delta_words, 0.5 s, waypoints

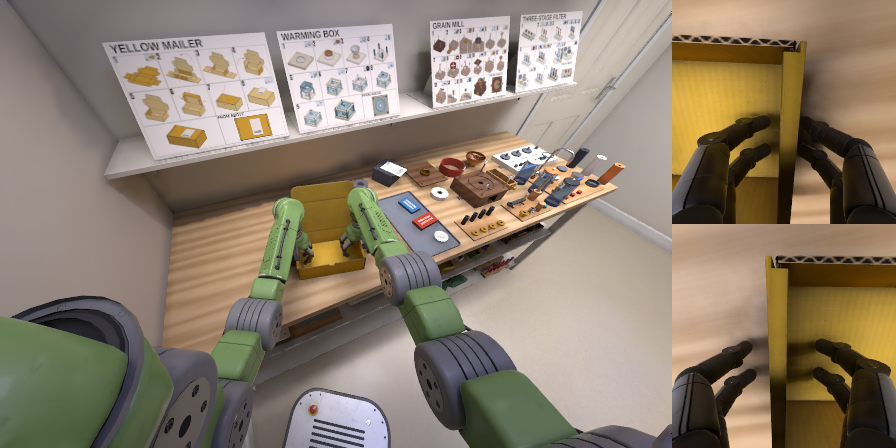R 81 718 510, 0 100 -1, -97 0 -23, 68, tips 18 -42 146, 18 42 146, -18 42 146, -18 -42 146. L -140 718 464, 0 100 0, -98 0 -21, 30, tips 18 23 146, 18 -23 146, -18 -23 146, -18 23 147. Base. Head 10 48. Camera 736, 0 75 67, 100 0 0

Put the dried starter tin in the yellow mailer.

R right 4 up 56 near 3 tipaway 12 cw 1 tipleft 2 open 1t500500500i500500500m500500500r500500500 L up 60 near 2 tipaway 12 tipleft 3t500500500i500500500m500498500r500500500
